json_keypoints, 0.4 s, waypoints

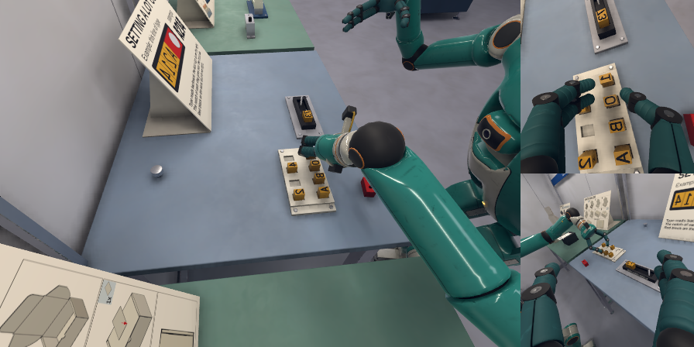R 454 -217 230, 41 88 -23, 85 -46 -23, 126, tips 0 -75 146, 12 74 147, -12 74 147. L 560 116 67, 22 -64 -73, -96 -3 -27, 33, tips 0 26 146, 12 -24 146, -12 -25 146. Base. Camera 628 550 495, 10 -63 -77, -99 -16 0
{"right": {"points": [404.4, -322.9, 258.1, 391.5, -183.4, 247.3, 516.4, -251.1, 213.0], "thumb": [0.0, -74.9, 145.6], "index": [11.5, 73.6, 146.7], "middle": [-11.5, 73.6, 146.7]}, "left": {"points": [533.7, 193.2, 155.1, 534.6, 115.3, 60.0, 585.9, 116.8, 74.2], "thumb": [0.0, 26.0, 145.6], "index": [11.5, -24.0, 146.3], "middle": [-11.5, -24.8, 146.2]}, "base": [0.0, 0.0, 0.000]}

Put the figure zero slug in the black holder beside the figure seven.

{"right": {"points": [404.5, -323.0, 258.0, 391.7, -183.5, 247.2, 516.6, -251.2, 212.9]}, "left": {"points": [533.7, 196.5, 129.4, 534.1, 118.9, 34.1, 585.7, 120.2, 48.3], "thumb": [0.0, 26.5, 145.1], "index": [11.5, -23.6, 146.6], "middle": [-11.5, -25.2, 146.3]}, "base": [0.1, -0.2, 0.000]}
